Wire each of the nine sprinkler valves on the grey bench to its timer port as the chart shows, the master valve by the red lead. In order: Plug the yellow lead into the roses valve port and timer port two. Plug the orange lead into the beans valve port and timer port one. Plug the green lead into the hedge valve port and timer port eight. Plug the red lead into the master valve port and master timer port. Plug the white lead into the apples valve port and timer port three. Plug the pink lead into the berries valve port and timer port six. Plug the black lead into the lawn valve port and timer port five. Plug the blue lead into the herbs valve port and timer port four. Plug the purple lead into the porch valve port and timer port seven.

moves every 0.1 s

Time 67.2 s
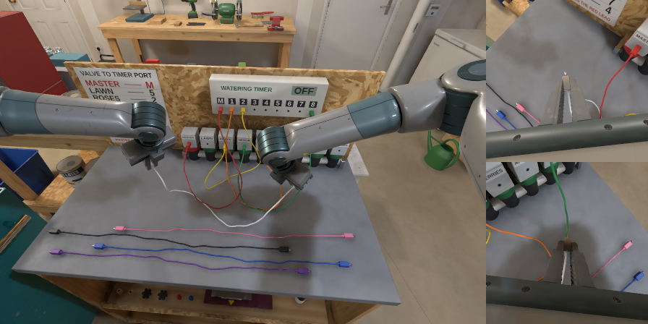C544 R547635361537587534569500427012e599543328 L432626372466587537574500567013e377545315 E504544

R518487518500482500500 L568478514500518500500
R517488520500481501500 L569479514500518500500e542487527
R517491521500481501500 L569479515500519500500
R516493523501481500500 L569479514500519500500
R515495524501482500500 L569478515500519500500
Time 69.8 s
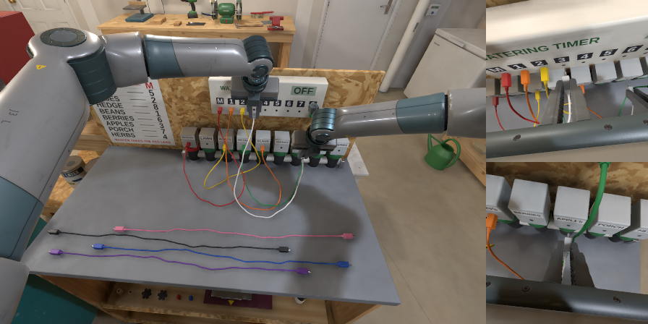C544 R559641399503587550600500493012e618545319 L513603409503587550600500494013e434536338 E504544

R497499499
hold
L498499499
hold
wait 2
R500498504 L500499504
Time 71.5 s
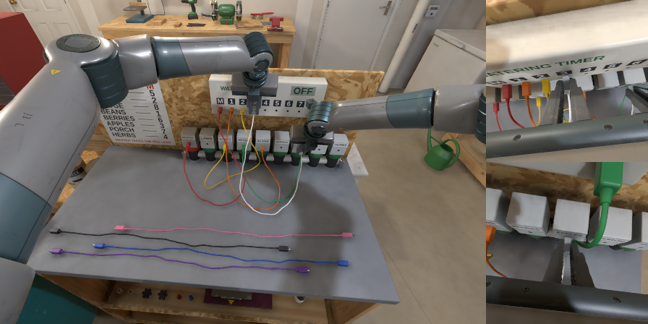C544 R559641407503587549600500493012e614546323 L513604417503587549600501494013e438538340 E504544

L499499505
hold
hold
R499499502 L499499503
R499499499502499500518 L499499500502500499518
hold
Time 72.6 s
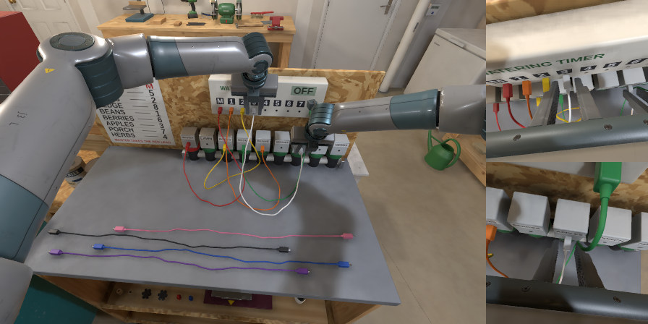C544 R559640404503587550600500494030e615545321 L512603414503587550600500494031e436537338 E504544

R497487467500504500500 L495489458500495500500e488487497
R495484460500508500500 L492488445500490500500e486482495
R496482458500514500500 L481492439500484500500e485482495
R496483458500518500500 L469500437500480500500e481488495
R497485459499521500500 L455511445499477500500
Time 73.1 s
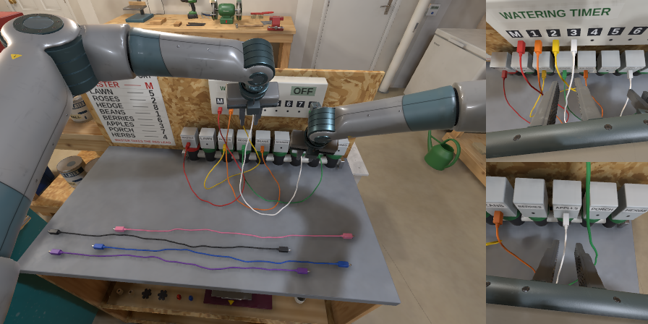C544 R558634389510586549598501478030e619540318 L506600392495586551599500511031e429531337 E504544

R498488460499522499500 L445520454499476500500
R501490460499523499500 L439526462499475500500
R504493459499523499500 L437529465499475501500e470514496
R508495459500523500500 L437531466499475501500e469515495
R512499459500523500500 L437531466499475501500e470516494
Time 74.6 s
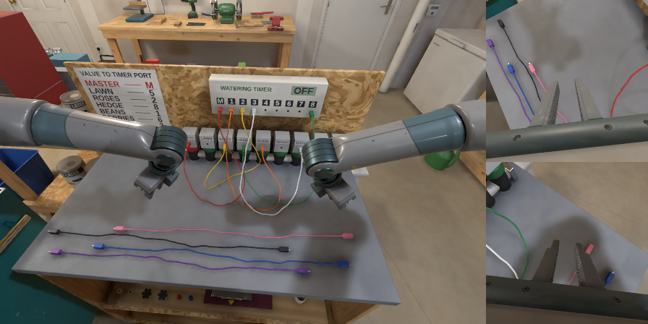C544 R577640346546587519537500407030e622545318 L432637351455587520540500592031e385550321 E504544

R522519469499523500500 L440532469500476501500
R521521471500522500500 L442533469500476501500
R519524473500522500500 L447534472500478500500
R517527477500521500500 L453533476500480500500
R513527482500518500500 L463528481500485500500
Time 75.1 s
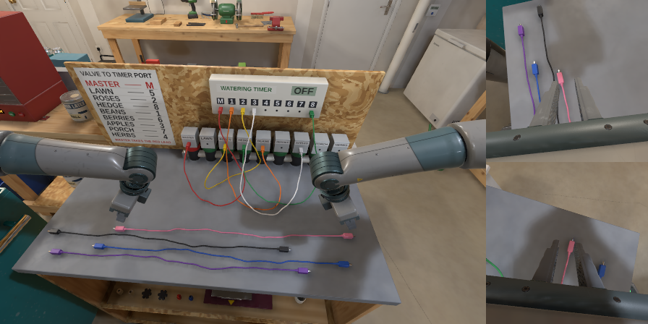C544 R586650335550587504507500400030e626553315 L409651339450587504509500600031e370559309 E504544

R510523487500513500500 L474521486500489500500
R506515492500508500500 L485512491500494500500
hold
hold
hold
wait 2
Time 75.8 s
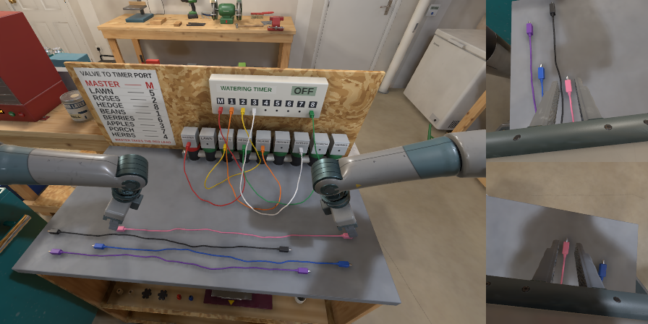C544 R588655333550587499497500400030e627558314 L404655336450587501501500600031e367562304 E504544

hold
R501500499 L502498500
Le505497505
hold
R501499499 L501499499
hold
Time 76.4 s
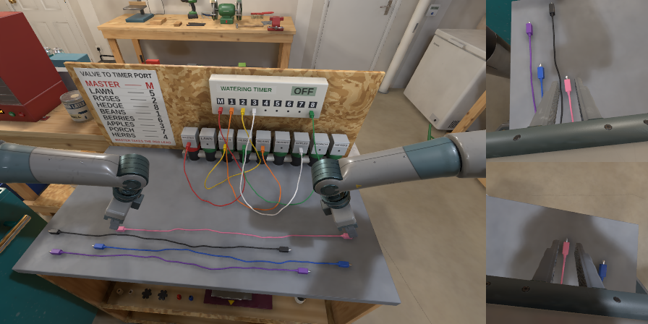C544 R588655333550587499497500400030e627558314 L404655336450587501501500600031e367561305 E504544

hold
hold
R501508499 L501508499
R501517500 L501517499
R501524500 L502523499
R500524500 L501523499
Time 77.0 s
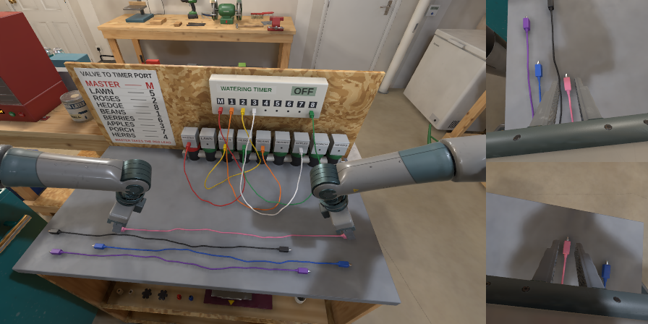C544 R588661333550587499497500400030e627561314 L405661336450587500501500600031e368564306 E504544

R500519499 L501518499
R500513499 L500513499
R500507499
L501503499
L501500499
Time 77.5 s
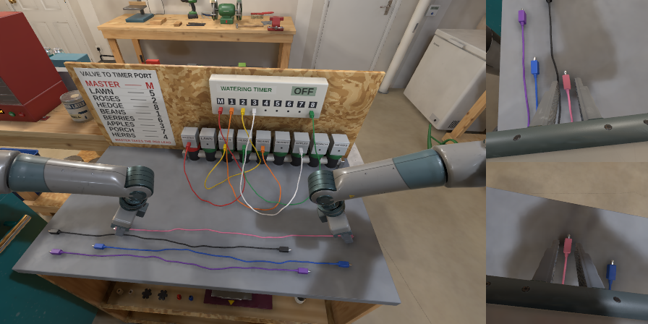C544 R588665333550587499497500400030e626565315 L405665336450587501501500600031e369567307 E504544

R501500499500500500470 L501499499500500500470
L500499499
hold
hold
R500499499
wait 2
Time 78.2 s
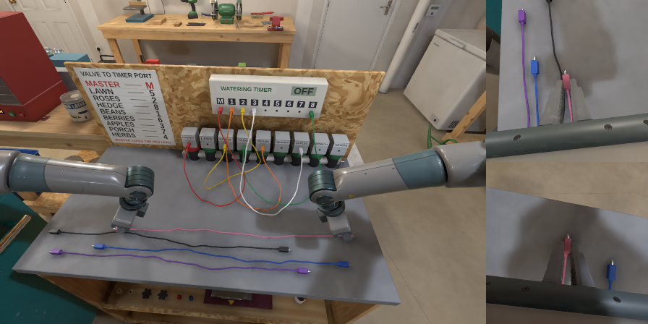C544 R588665333550587499497500400013e626565315 L405665336450587500501500600013e369567307 E504544

R498491499 L504487499
R496482499500499500500 L508475499500501500500e502487504
R493472499500496500500 L517459501500505500500e504480507
R492467500500493500500e497478504 L526453502500511500500e510476512
R491466502500489500500e496477504 L541455506500516501500
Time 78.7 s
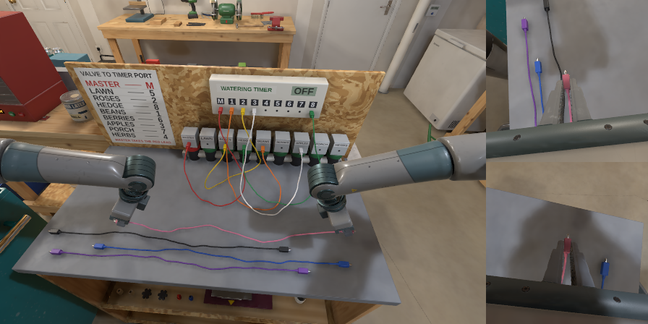C544 R586657333550587501502500400013e626561315 L411653337451587504509500600013e370562308 E504544

R492466506500485500500e497475503 L554463511500519501500
R493469511500482500500e497475502 L564474515500520501500
R494470515500481500500e498475501 L569482517500521500500
R494472518500481500500e499477500 L571486518500521500500
R494472520500481500500 L571487518500522500500
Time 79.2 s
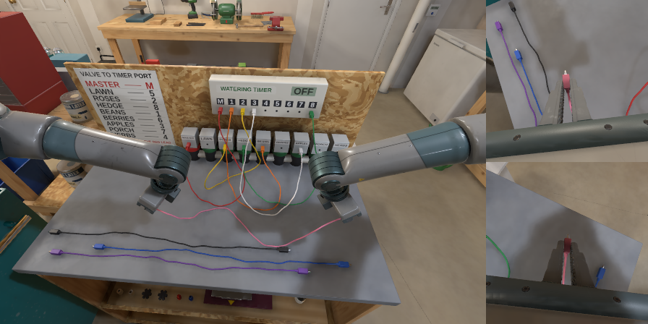C544 R582645338548587514527500404013e625550315 L436644344453586518537500593013e386557322 E504544

R495474522500481500500 L570488518500522500500
R495475523500481500500 L571488518500522499500
R496476524500482500500 L571489518500522499500e555493524
R496476525501482500500 L571488518500522499500e555491521
R496476526501481500500 L571488518500522499500e555491518
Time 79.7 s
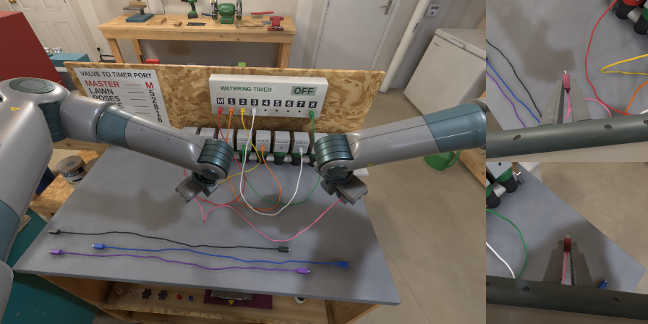C544 R580635349543587526552500414013e626542314 L465639352461587531564501577013e409554334 E504544

R496476526501481500500 L571487518501522499500
R495477525500481500500 L571488518501522499500
R495477525500481500500 L571488518501522499500e551492509
R495476526500481500500e507486491 L571488518500522500500e550491507
R495477526501481500500 L571488519500522500500e550490505
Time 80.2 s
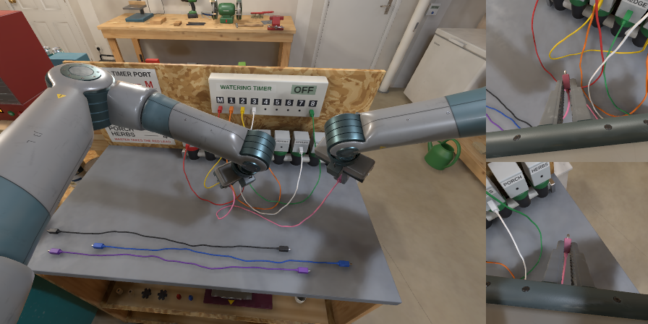C544 R578625359534587536573500431013e629534310 L494634361472587542584501554013e431550339 E504544

R495475526501481500500 L571487519500522499500e547492504
R495477525501481500500 L571488518500522499500e545494501
R495476525500481500500 L570488519501522499500e544495500
R495477525500481500500 L569490521501522499500e541499499
R495475526501481500500 L566493529501522499500e536501498
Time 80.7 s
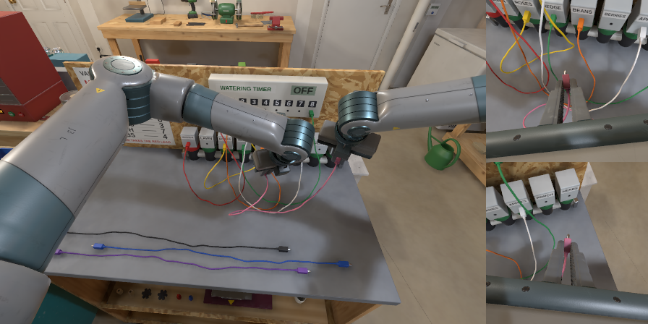C544 R576616371523587544589500454013e632530306 L524630370486587548597501526013e450548340 E504544

R494477525501481500500 L559500537500522499500e531508498
R494478525501481500500e506495492 L545511548500522499500e521514498
R494476526500481500500 L530518555501521499500e511519499
R494477525500481500500 L516523557501517499500e506522500
R494476524500482500500 L507523553501512498500e506524500
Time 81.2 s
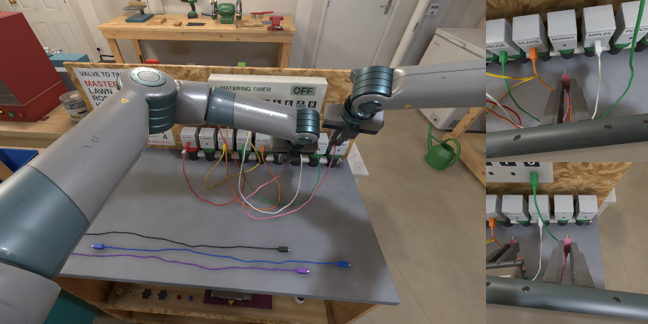C544 R574607381510587549598500479013e635526303 L539635390500587549600501498013e459551339 E504544

R495479521501484500500 L502519543
R496483517501487500500 L500515532501503499500
R498489510 L499508519
R498493504500496500500
hold
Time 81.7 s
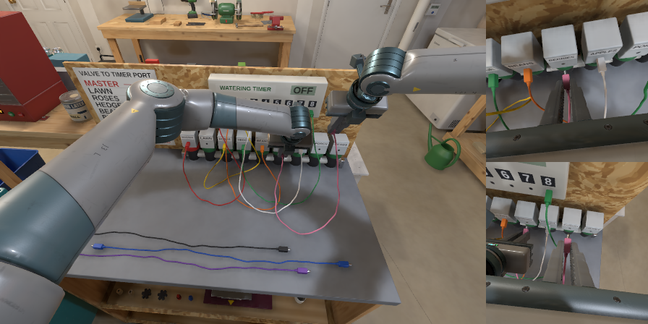C544 R573602387503587550600500493013e636524301 L540640401503587550600500493013e461557339 E504544

hold
R498499499
hold
hold
hold
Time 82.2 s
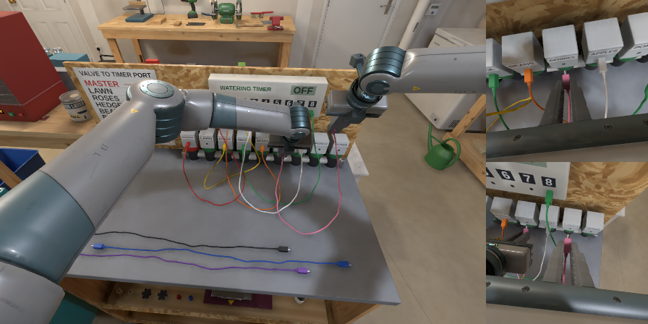C544 R573602387503587550600500493013e636524301 L540640401503587550600500494013e461557339 E504544

R498499498 L497499499
hold
hold
R498499499
hold
L499499498
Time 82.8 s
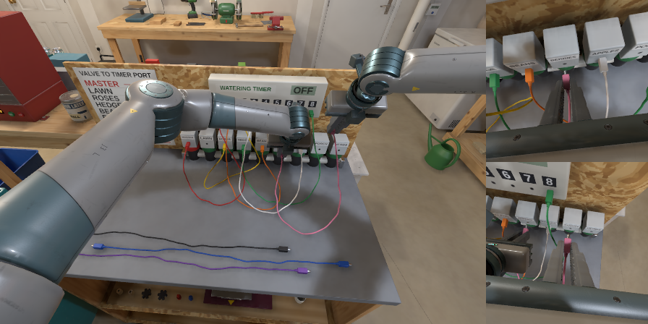C544 R573602387503587550600500493013e636524301 L540640401503587550600500494013e461557339 E504544

hold
L499499499
L499499504
L500499509
L501499511
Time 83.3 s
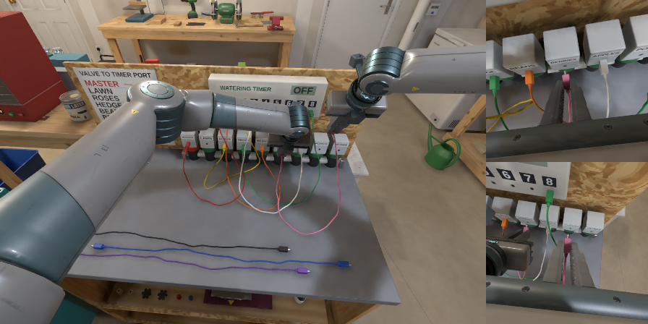C544 R573602387503587550600500493013e636524302 L540640403503587550600500494013e461558339 E504544

L501499511
L500499511
L500498511
L500499511
L500499511
